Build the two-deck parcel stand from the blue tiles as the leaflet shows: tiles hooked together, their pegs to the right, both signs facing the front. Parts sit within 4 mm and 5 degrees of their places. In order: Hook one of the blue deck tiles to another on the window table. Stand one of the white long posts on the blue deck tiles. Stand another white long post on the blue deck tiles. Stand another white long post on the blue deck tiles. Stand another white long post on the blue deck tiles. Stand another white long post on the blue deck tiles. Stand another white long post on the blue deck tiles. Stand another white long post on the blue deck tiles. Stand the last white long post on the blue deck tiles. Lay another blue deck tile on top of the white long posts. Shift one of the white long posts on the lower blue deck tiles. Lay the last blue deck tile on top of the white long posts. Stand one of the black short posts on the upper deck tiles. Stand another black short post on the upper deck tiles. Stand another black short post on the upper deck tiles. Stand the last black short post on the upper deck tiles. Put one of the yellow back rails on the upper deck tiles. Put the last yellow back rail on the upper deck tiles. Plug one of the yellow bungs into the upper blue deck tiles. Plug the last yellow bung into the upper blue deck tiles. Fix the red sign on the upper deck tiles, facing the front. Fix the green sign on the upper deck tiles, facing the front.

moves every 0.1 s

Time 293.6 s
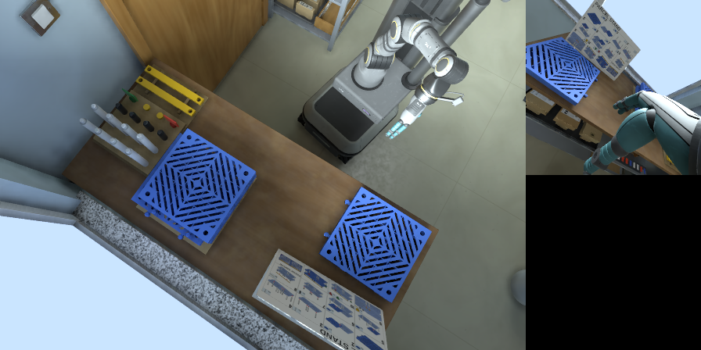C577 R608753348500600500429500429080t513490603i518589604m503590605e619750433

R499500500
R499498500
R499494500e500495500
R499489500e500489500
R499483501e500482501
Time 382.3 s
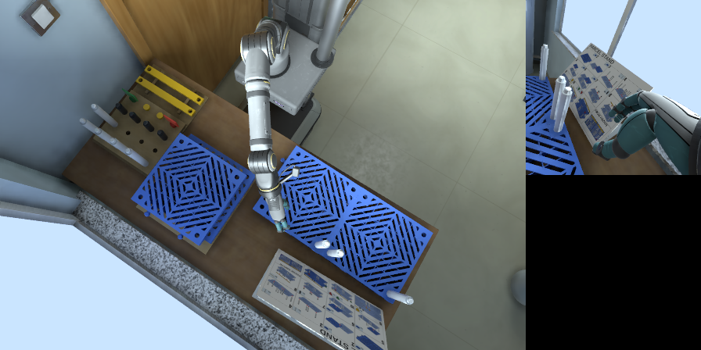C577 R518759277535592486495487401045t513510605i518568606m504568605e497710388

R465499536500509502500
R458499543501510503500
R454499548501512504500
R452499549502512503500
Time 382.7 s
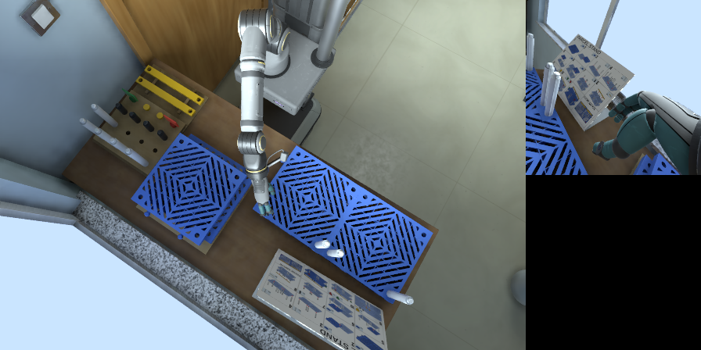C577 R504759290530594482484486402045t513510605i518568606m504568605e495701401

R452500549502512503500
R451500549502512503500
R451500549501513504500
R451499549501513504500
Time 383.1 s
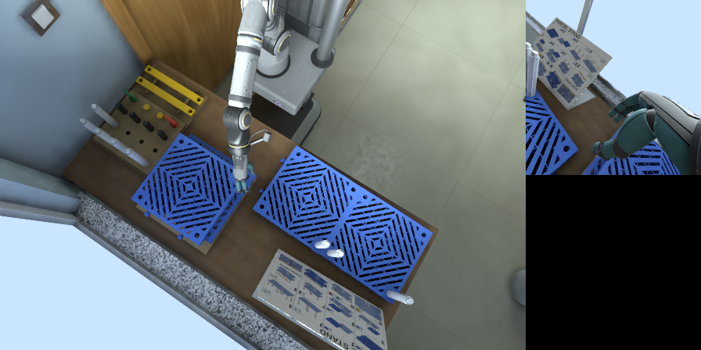C577 R487759307524595478470486406045t513510605i518568606m504568605e498695415

R451499548502513504500
R450499547503513503500
R449500546503514503500
R448500545503514503500
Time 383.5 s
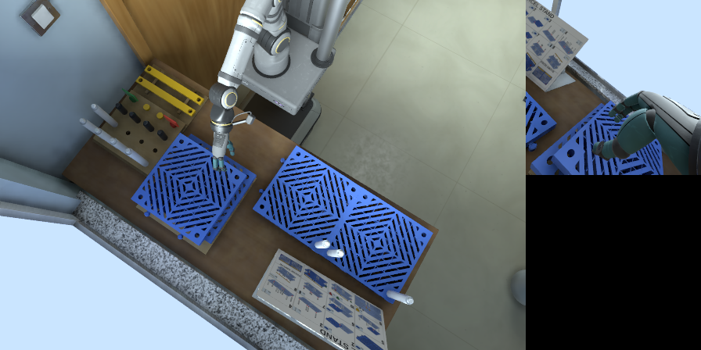C577 R470759323516596477456486411045t513510605i518568606m504568605e504693424

R448500544502514504500
R447500542503514504500
R445500540503515504500
R443500537503515503500
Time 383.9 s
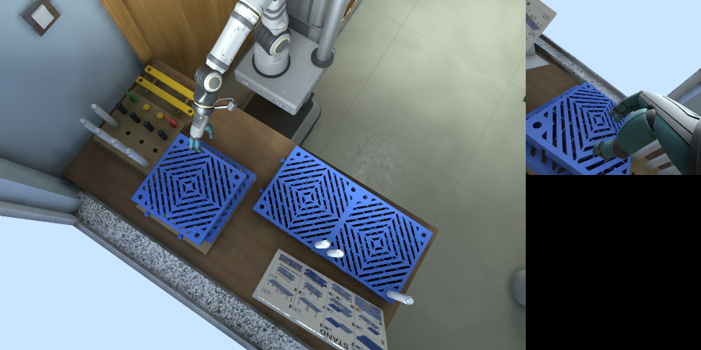C577 R452759337508597477442486420045t513510605i518568606m504568605e507692429

R441500533503515503500
R440500530503515503500
R438500528503515503500
R438500526503514503500
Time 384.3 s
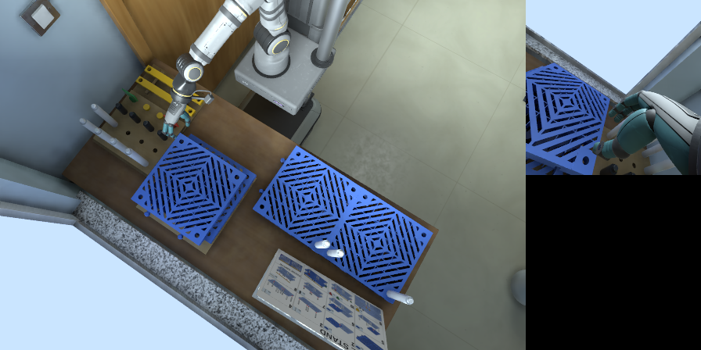C577 R431759348501598480429487431045t513510605i518568606m504568605e502692427

R437500525503514503500
R437502523503514503500
R436503522503513503500
R436504522504513503500
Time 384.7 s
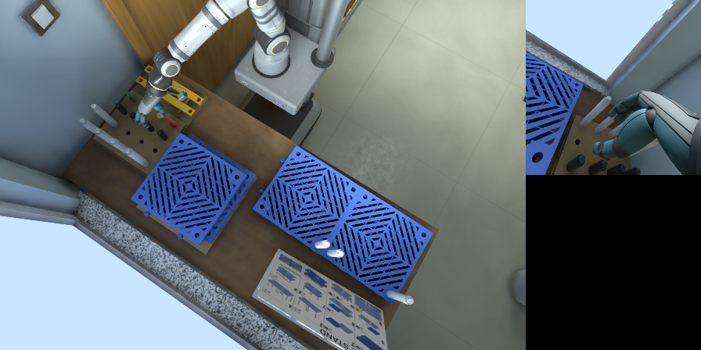C577 R409759356495599484419487443045t513510605i518568606m504568605e493694423

R436504521504512502500
R436505520503512502500
R436505520503512502500
R436505520503512503500
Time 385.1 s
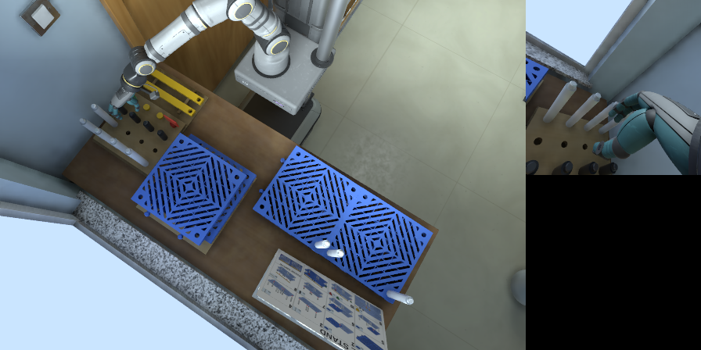C577 R386761363492599489412487455045t513510605i518568606m504568605e480700418

R436505519503512503500
R436505518503512503500
R441507517502511502500
R449510515502510502500
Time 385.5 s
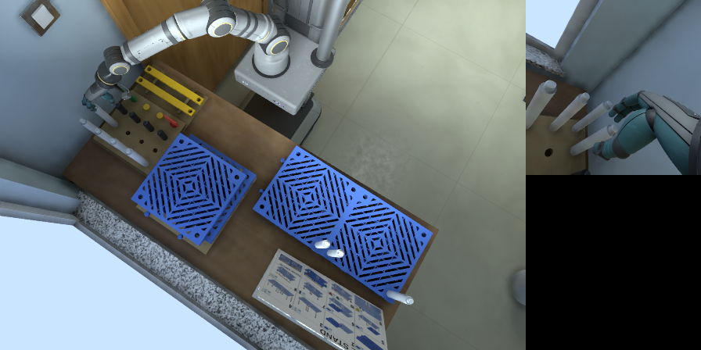C577 R364763370488599494406487467045t513510605i518568606m504568605e466711412

R465517510
R479522506501504501500
R492518502
R497509500
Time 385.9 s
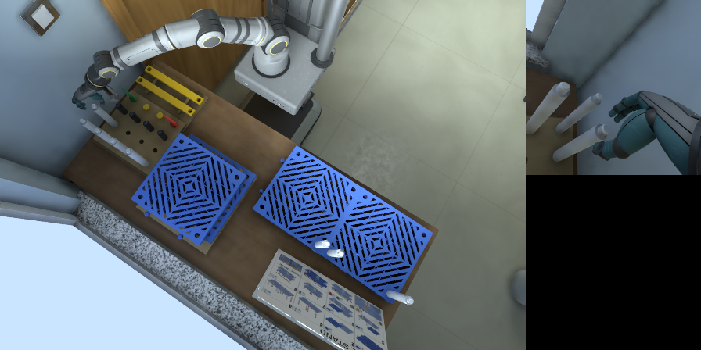C577 R355769373487599496405487473045t513510605i518568606m504568605e459719410

hold
hold
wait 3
R501500500
R501500499
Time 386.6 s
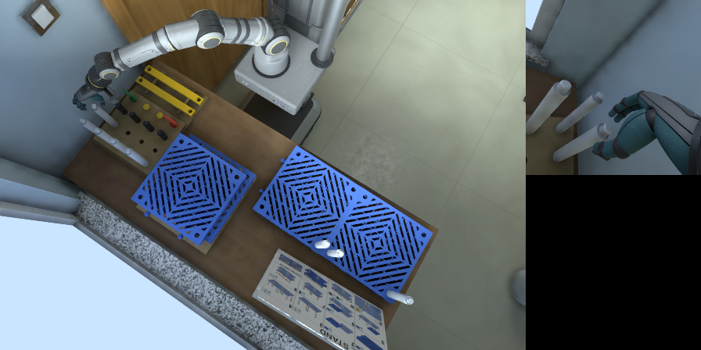C577 R355770373487599496405486473045t513510605i518568606m504568605e459720410

hold
hold
hold
R500505500t500503500i500497500m500498501
R500511500t500509500i500492500m500492501
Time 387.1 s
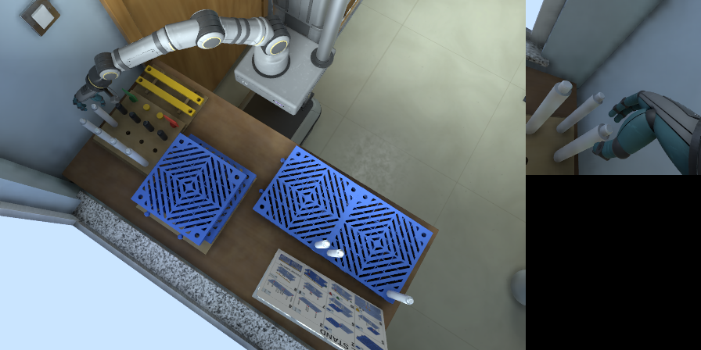C577 R355770372487599496405486473045t513510605i518568606m504568605e459719410

R500515499t500512500i500488500m500488500
R500515499t500512500i500487500m500487500
R500510499t500510500i500493500m500494500
Rt500504500i500494500m500494500
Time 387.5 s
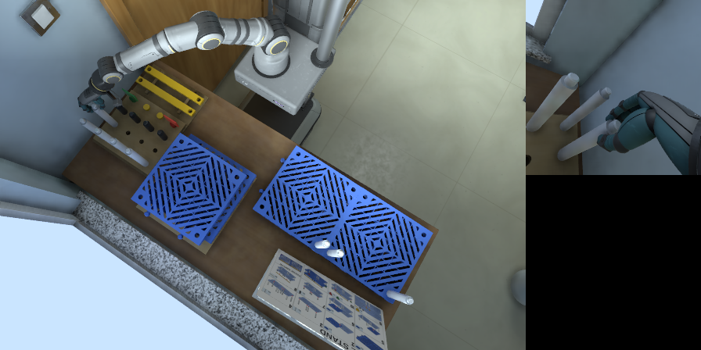C577 R355775372487599496405486473020t513522605i518555606m504556606e459720409

Rt500505498i500494498m500497498
Rt502519493i499484494m500492496
Rt504531486i499479491m500489495
Rt503527489i499483493m500491497
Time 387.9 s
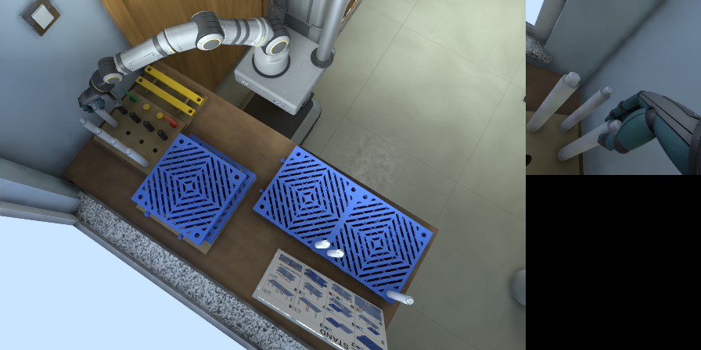C577 R355775372487599496405486473016t513524604i519552605m503554605e459720409

Rt502522492i499486495m501493498
R499498500t502520493
R499487500t502519493i498487495
R499473500t502518494i498488495m500493497
R500454500t502516494i498489496
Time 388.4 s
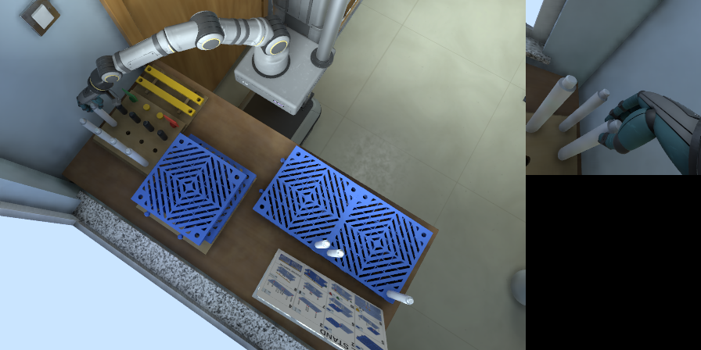C577 R355772372487599496405486473017t513524604i518553605m504555605e459720409

R503443499500499500500t502516495m500494497
R511441494500497500500
R522448487500494500500t501518494i500488496
R537465479500491500500t501519493
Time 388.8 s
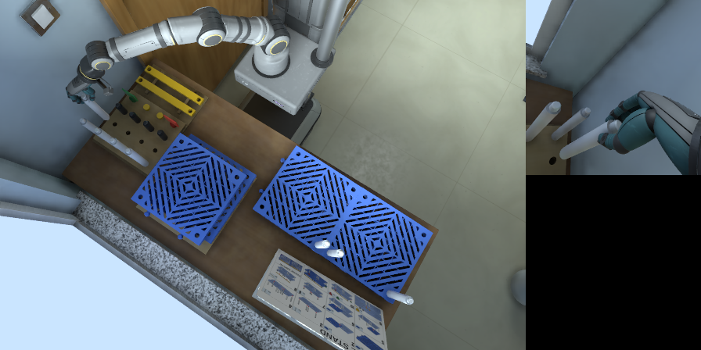C577 R358753371487599496406486470017t513523604i517553605m503554604e461717410

R549480472500487500500t501520493i500487495m501494498
R557492468500485500500
R560497466501484499500t502524491i498484494m501492497
R560499465501484499500t503527489i498483493m500490496
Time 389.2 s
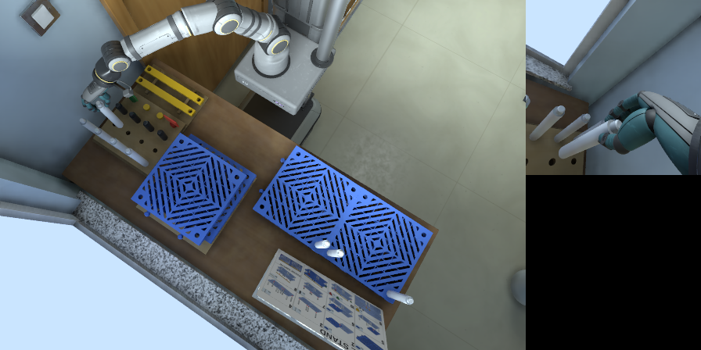C577 R376748361487599494412486455017t513524604i519553605m504555605e474705413

R560500465501483499500t504530487i498481492m500489496
R560500465500483499500t504529487
R560500466500483499500m501490496
R560500466500483499500t503527488i500482492m501491496
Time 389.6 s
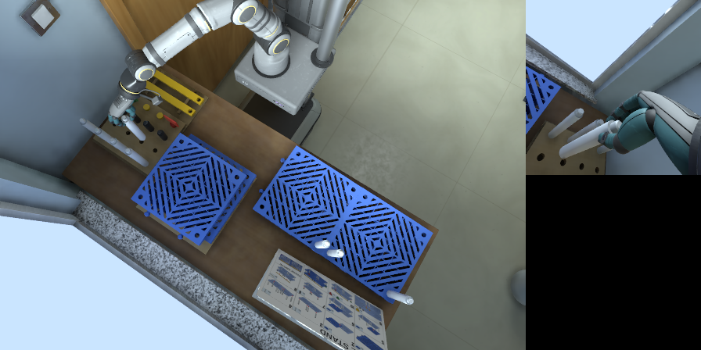C577 R397748349489599492422486438016t514524604i516553605m503554605e485698416

R560500466500482499500t502526489i501482493
R559499465501482499500t501525490i501483494m501492497
R559499465501482499500t501524491
R559499465501483499500t501523491i500484494
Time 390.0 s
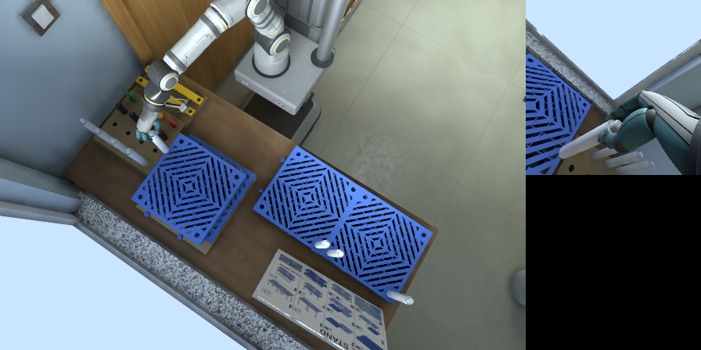C577 R418748337491599491437487423016t514524604i517553605m503554605e492696418

R560500466500482499500t500516495i500489496m501495498
R560499466500482499500t500514496i500490497
R559500466500482499500i499491497
R559499465500483500500t500514496m500495498
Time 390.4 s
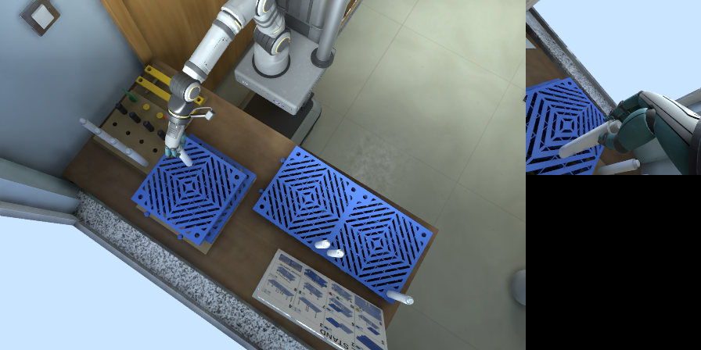C577 R439748325494599489455488412017t513523604i518553605m504554605e496695418

R559500465500483500500t501515495
R560500465500483499500t501518494i499489496m500494498
R559500466500483499500t502521493i499487496m500493498
R559499466500483499500t502520493
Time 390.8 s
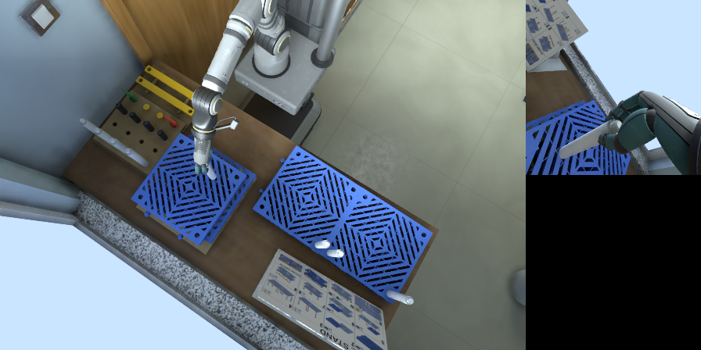C577 R460748313496599489473488404017t512523604i518552605m503554605e497695416

R559500466500483500500t502521492i499487495m500493497
R559500466500483499500t502519493i499488495
R559502466500483499500t501518494
R557508466500484499500i499489496m501494498
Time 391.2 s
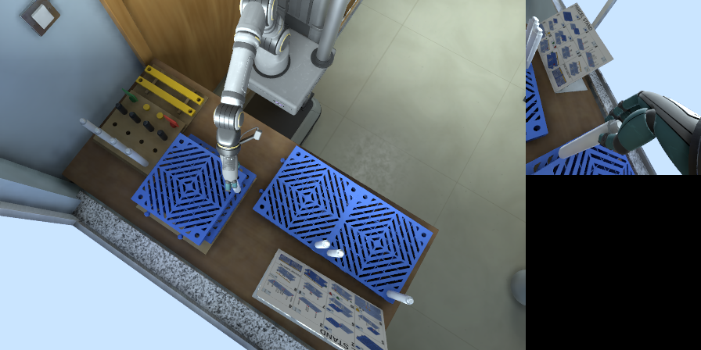C577 R481748302499599489493489401017t513523604i519552605m503554605e497697410

R553518469500485500500t502520493i498488496m501493498
R543534475500488500500
R531545482500492500500
R517547490t502522492i499485495m501492497
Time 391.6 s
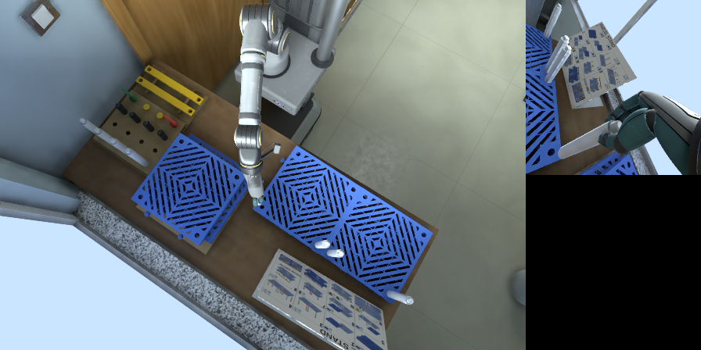C577 R497758293500599489509489401017t512524604i517553605m503554605e496701401

R508539496499498499500t503525490i500484493m501491496
R502524500
Rt502519494i500488496m500493497
Rt502517495i499490497m500494498
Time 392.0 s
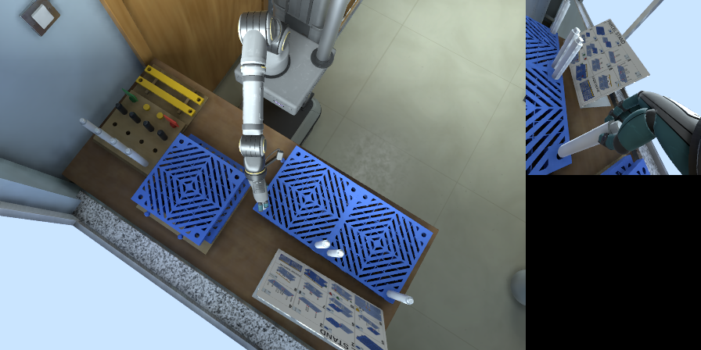C577 R500768291501599489510489401016t512523604i519551605m504554605e495703398

hold
R499499500
hold
R497501501t502516495i498491497
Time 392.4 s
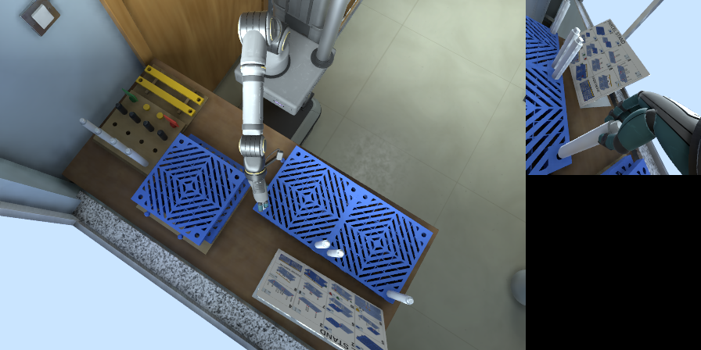C577 R500768291501599489510488401017t512523604i519552605m504555605e495703398

R496503502
R496507502
R498510501
R499509501i500490496
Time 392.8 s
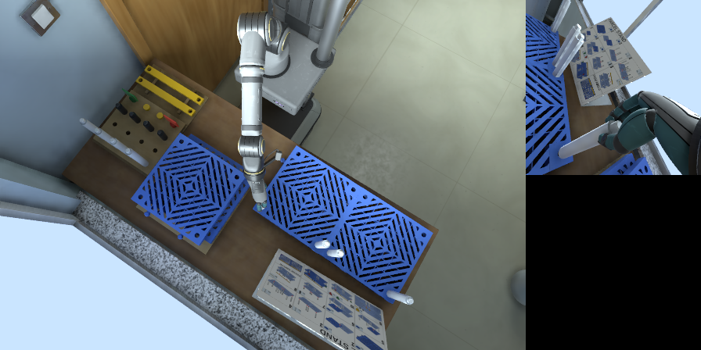C577 R499771292501599489510488401017t513523604i517553605m503555605e495703397

hold
hold
R499499500t502518494
Ri499489496m500493497
R499500500t502514496i499492498m500495498
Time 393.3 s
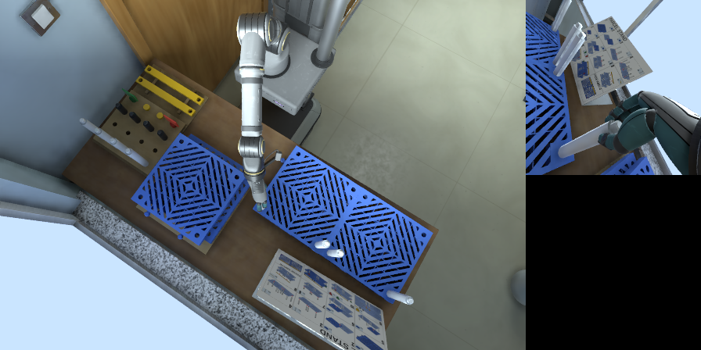C577 R499772292501599489510488401017t513523604i518552605m503555605e495704397

R500502500t501505499i500497499m500498499
R502505500t500499500i500501500m500501500
R502505499t500499500i500501500m500501500
R502504499t500498500i500502500m500502500
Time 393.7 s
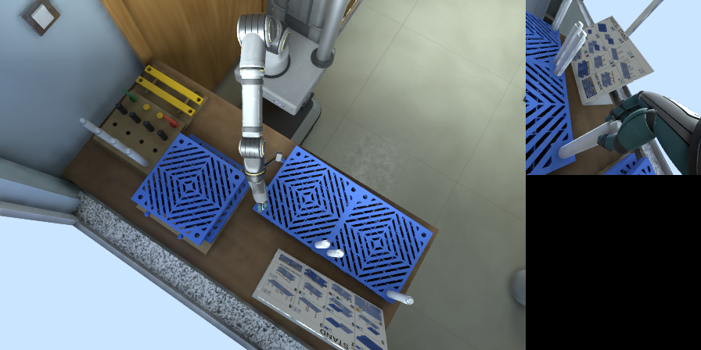C577 R499773292501599488510488401020t513522604i518554605m503556605e495704397

R500502500t500498500i500502500m500503500
R500499501t500494500i500507500m501507500
R499487501t500489500i500512500m500511500
R499473501t500491500i500511500
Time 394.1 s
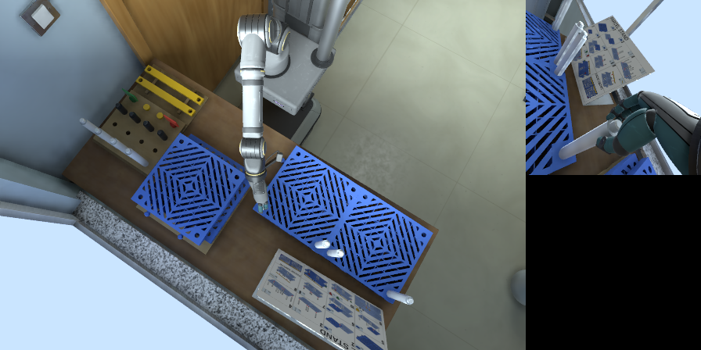C577 R500773292501599489510489401032t513516604i518561605m504562605e495704397

R494462502500501500500m500506500
R486460505501503500500
R471471511501508500500
R455483517501512500500
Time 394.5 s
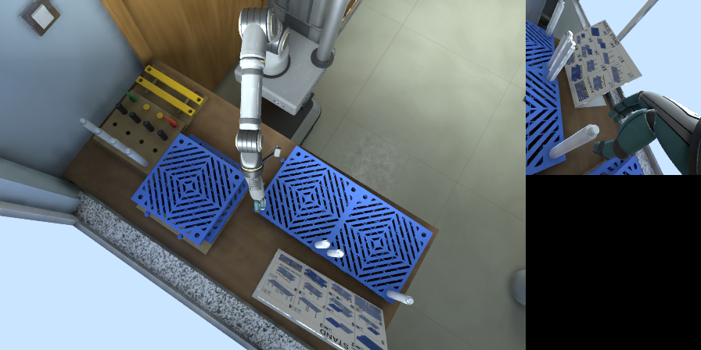C577 R496761293501599489507489401044t513511604i518567605m503568605e496701401

R443494522502515499500
R437498524502516499500
R434499525502517499500
R433500525502518499500
